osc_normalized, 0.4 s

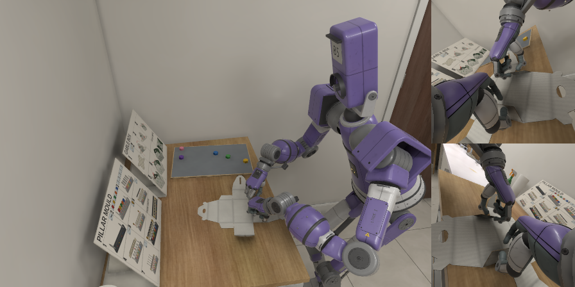R 413 -86 19, 10 9 -99, 75 65 14, 10, tips 17 29 106, 17 65 108, 6 44 74, -10 41 66. L 427 15 18, 7 -12 -99, -51 85 -13, 9, tips 18 -30 106, 18 -65 107, 6 -44 74, -10 -40 66. Base. Camera 690 869 948, -10 -84 -54, -99 13 -3

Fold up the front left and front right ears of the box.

[0.019, 0.034, -0.087, 0.058, -0.075, -0.288, 0.79, 0.000, 0.000, 0.000, 0.000, 0.000, 0.000, 0.000, 0.000, 0.000, 0.000, 0.000, 0.000, 0.006, -0.034, -0.086, -0.059, -0.051, 0.296, 0.80, 0.000, 0.000, 0.000, 0.000, 0.000, 0.000, 0.000, 0.000, 0.000, 0.000, 0.000, 0.000, 0.000, 0.000, 0.000]
